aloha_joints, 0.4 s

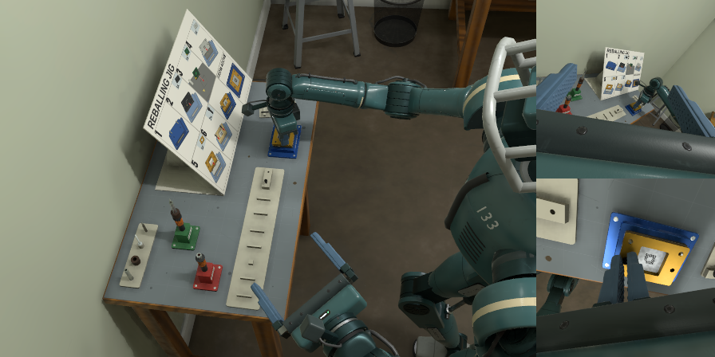R joints 43 33 -23 70 41 -103 160, 539 -370 48, 1 1 -100, 45 -89 0, 6. L joints 34 29 16 134 -101 80 16, 425 191 446, 66 -75 -7, -70 -65 30, 110. Torso joints 406. Base. Camera 325 569 1240, 16 -55 -82, -98 -16 -9
[0.601, 0.512, 0.275, 2.334, -1.757, 1.395, 0.282, 1.00, 0.747, 0.583, -0.396, 1.222, 0.715, -1.795, 2.797, 0.06, 0.406, 0.000, 0.000, 0.000]

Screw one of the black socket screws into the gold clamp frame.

[0.602, 0.512, 0.275, 2.334, -1.757, 1.395, 0.283, 1.00, 0.749, 0.583, -0.398, 1.218, 0.716, -1.791, 2.787, 0.19, 0.406, 0.000, 0.000, 0.000]
